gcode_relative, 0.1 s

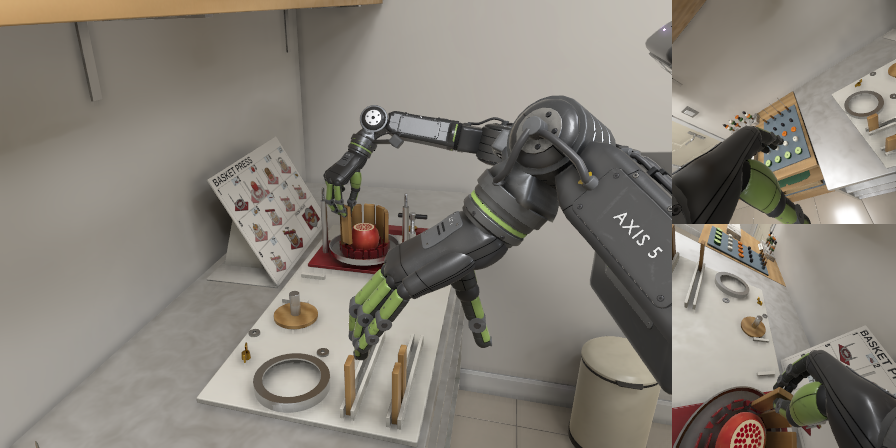R 546 -489 165, 0 -1 -100, 76 65 -1, 5, tips 14 37 124, 24 57 126, 6 58 125, -10 43 56, -22 42 51. L 405 246 318, 0 -1 -100, -100 -1 0, 96, tips 15 12 123, 21 -106 124, 4 -106 125, -13 -107 122, -28 -104 102. Base. Camera 436 693 626, 10 -92 -39, -99 -10 -4

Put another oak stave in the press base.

T1 G91 G1 X0.0 Y0.0 Z0.0 A0.0 B0.0 C0.0 S0.0
T1 M100 (thumb) 1.7 0.0 0.4
T1 M100 (index) 0.0 -0.5 -0.9
